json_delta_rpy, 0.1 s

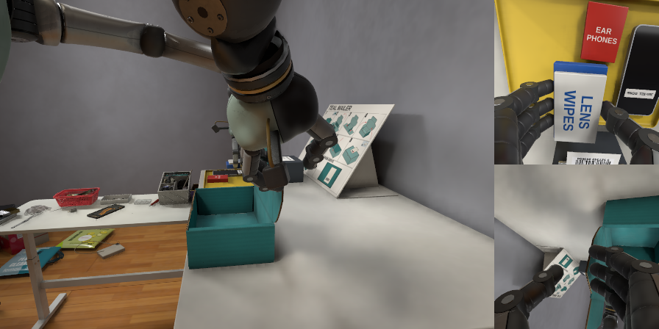R 638 -165 190, 38 62 -69, -93 26 -28, 30, tips 0 -25 145, 23 23 147, 0 23 147, -23 23 147. L 626 398 79, 1 1 -100, 0 100 1, 50, tips 0 35 145, 23 -33 147, 0 -33 147, -23 -33 147. Base. Camera 538 -509 269, 12 97 -22, 99 -12 -1

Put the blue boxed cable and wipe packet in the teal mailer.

{"left": {"position": {"x": -9.7, "y": -15.5, "z": 2.7}, "grip": 0.28}}
